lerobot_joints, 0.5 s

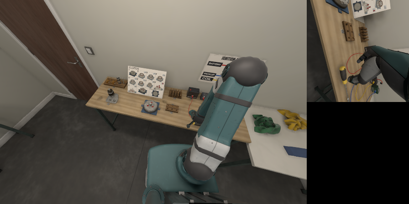R joints 23 33 146 -34 -44, 396 -154 165, -6 -43 -90, 97 19 -15, 35, tips 15 12 125, 15 82 126, 6 44 74. Torso joints 833. Base. Head 1 54. Camera 13 174 925, 59 1 -81, 2 -100 0
{"j1.pos": 22.7, "j2.pos": 33.0, "j3.pos": 145.7, "j4.pos": -34.2, "j5.pos": -43.7, "grip.pos": 37, "thumb_x.pos": 15.0, "thumb_y.pos": 12.3, "thumb_z.pos": 124.5, "index_x.pos": 14.6, "index_y.pos": 81.6, "index_z.pos": 125.5, "middle_x.pos": 6.5, "middle_y.pos": 43.6, "middle_z.pos": 74.3, "t1.pos": 832.6, "forward.pos": 0.0, "left.pos": 0.0, "turn_left.pos": 0.0, "pan.pos": 1.0, "tilt.pos": 54.0}

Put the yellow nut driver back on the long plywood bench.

{"j1.pos": 22.7, "j2.pos": 32.6, "j3.pos": 145.8, "j4.pos": -33.8, "j5.pos": -43.7, "grip.pos": 36, "thumb_x.pos": 15.1, "thumb_y.pos": 12.1, "thumb_z.pos": 124.5, "index_x.pos": 14.6, "index_y.pos": 81.6, "index_z.pos": 125.5, "middle_x.pos": 6.5, "middle_y.pos": 43.6, "middle_z.pos": 74.4, "t1.pos": 832.6, "forward.pos": -0.2, "left.pos": 0.0, "turn_left.pos": 0.0, "pan.pos": 0.8, "tilt.pos": 53.9}
